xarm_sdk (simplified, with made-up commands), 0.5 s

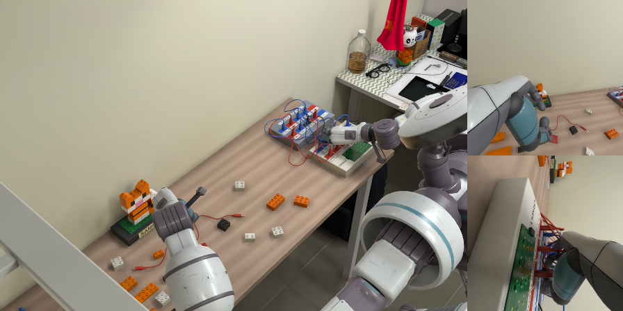R 653 -369 54, 69 -48 -54, 62 77 12, 0, tips 21 44 133, 27 68 135, 9 55 82. L 637 401 277, 1 -58 -82, -100 0 -1, 6, tips 24 -39 133, 26 -77 135, 9 -54 93. Camera -244 1157 1560, 50 -54 -68, -74 -67 -1
right.set_servo_cartesian([652.6, -368.5, 54.1, 168.0, 56.3, 131.2])
right.set_gripper_position(0)
right.move_thumb(21.3, 44.0, 133.2)
right.move_index(27.3, 68.5, 135.3)
right.move_middle(8.8, 54.8, 82.0)
left.set_servo_cartesian([637.3, 400.8, 276.8, -179.5, -35.3, -90.3])
left.set_gripper_position(45)
left.move_thumb(23.9, -38.7, 132.8)
left.move_index(26.4, -76.9, 135.1)
left.move_middle(8.9, -53.9, 92.7)

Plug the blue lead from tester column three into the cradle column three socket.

right.set_servo_cartesian([651.6, -367.6, 53.2, 168.4, 56.8, 132.2])
right.set_gripper_position(47)
right.move_thumb(24.3, 40.0, 133.2)
right.move_index(25.7, 79.1, 135.4)
right.move_middle(8.8, 53.8, 92.0)
left.set_servo_cartesian([637.2, 400.9, 276.7, -179.5, -35.3, -90.3])
left.set_gripper_position(44)
left.move_thumb(23.9, -38.8, 132.8)
left.move_index(26.4, -76.8, 135.2)
left.move_middle(8.9, -54.0, 92.8)
